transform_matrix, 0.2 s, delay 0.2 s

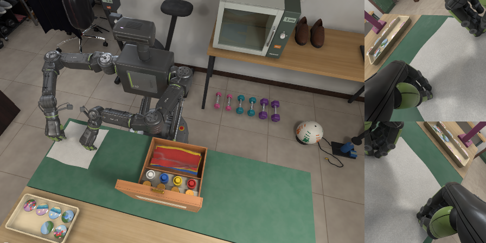R 451 -373 774, 1 -1 -100, 95 31 0, 0, tips 14 40 122, 21 46 124, 4 44 123, -13 47 122, -28 49 109. L 454 -201 775, 1 0 -100, -92 38 -1, 0, tips 17 -47 125, 21 -61 126, 4 -46 125, -13 -47 121, -28 -49 110. Base. Camera 861 398 1864, -53 -12 -84, -24 97 1
right matrix: -0.313 0.950 0.006 0.451 0.950 0.313 -0.005 -0.373 -0.007 0.004 -1.000 0.774; gripper: 0.000; thumb: 0.014 0.040 0.122; index: 0.021 0.046 0.124; middle: 0.004 0.044 0.123; ring: -0.013 0.047 0.122; little: -0.028 0.049 0.109
left matrix: -0.380 -0.925 0.006 0.454 -0.925 0.380 -0.002 -0.201 0.000 -0.006 -1.000 0.775; gripper: 0.000; thumb: 0.017 -0.047 0.125; index: 0.021 -0.061 0.126; middle: 0.004 -0.046 0.125; ring: -0.013 -0.047 0.121; little: -0.028 -0.049 0.110
base: 0.000 0.000 0.000

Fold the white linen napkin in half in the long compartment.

right matrix: -0.313 0.950 0.006 0.451 0.950 0.313 -0.005 -0.373 -0.007 0.004 -1.000 0.781; thumb: 0.019 0.068 0.109; index: 0.018 0.029 0.115; middle: 0.005 0.038 0.120
left matrix: -0.381 -0.925 0.003 0.453 -0.925 0.381 -0.001 -0.201 0.000 -0.003 -1.000 0.783; thumb: 0.015 -0.047 0.124; index: 0.021 -0.051 0.125; little: -0.028 -0.050 0.110
